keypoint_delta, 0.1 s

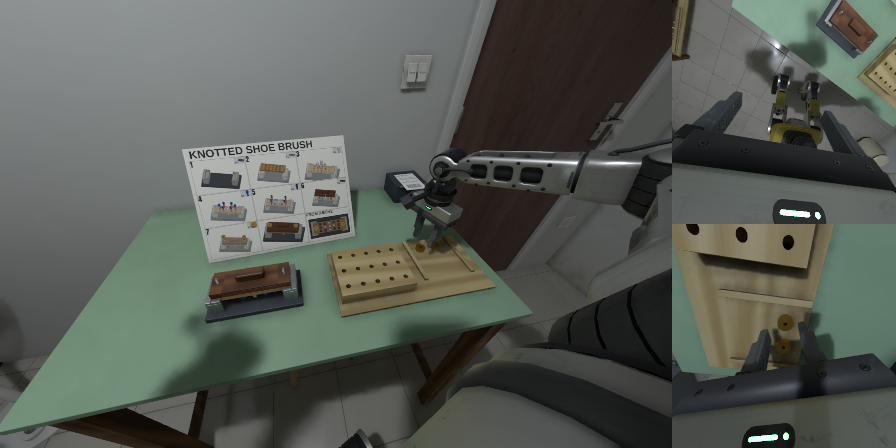R 240 412 450, 0 100 0, -53 0 85, 39. L -270 66 60, 0 100 0, 86 0 52, 110. Base. Head -31 39. Camera 473, 0 63 78, 100 0 0

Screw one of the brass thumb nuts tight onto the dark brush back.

R499504500500500500500499501 L500500500 B500500500
